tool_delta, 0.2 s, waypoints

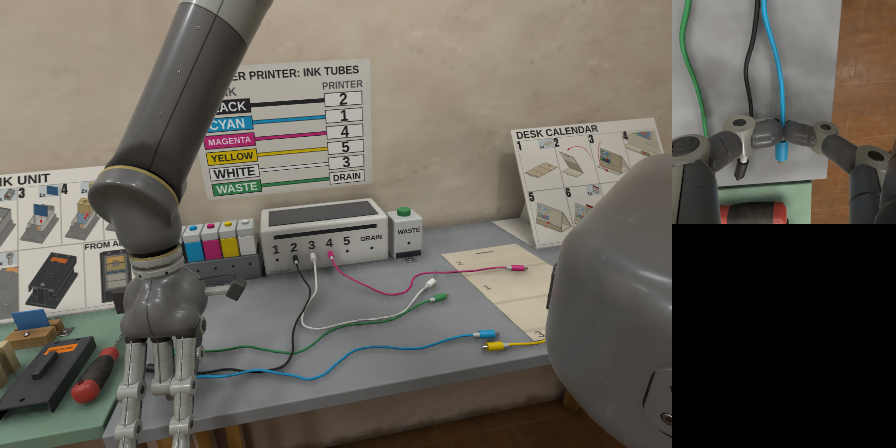R -234 384 404, 1 100 -3, 6 -4 -100, 0, tips 0 -13 158, 30 117 163, 0 9 160, -30 117 164. Base. Camera 405, -2 36 93, 100 6 0

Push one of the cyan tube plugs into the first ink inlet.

R487503468501499510501t500504498i500502497m500495497r500503497 B500500500
